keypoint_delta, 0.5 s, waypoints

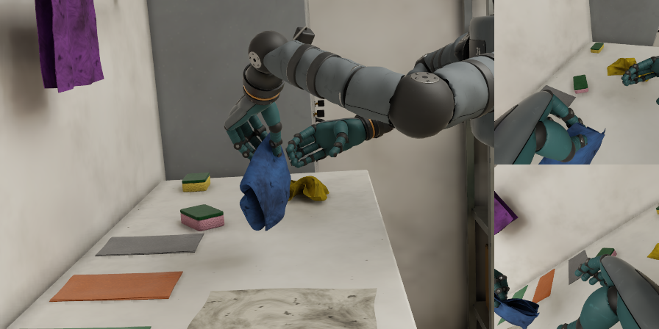R 112 239 1299, -51 33 -79, -84 0 54, 80, tips 15 -1 124, 21 94 125, 4 94 125, -13 94 122, -28 96 107. L 25 199 1129, 30 91 29, 70 0 -72, 0, tips 15 -35 124, 21 -50 126, 8 -51 125, -13 -48 122, -27 -48 109. Camera 401, -2 19 98, 100 8 0

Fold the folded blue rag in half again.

R514509482479482502493483507t500500500i500500500m500500500r500500500l500500500 L495502490492493526495493516t506457475i497526486m497510494r502506496l500499500
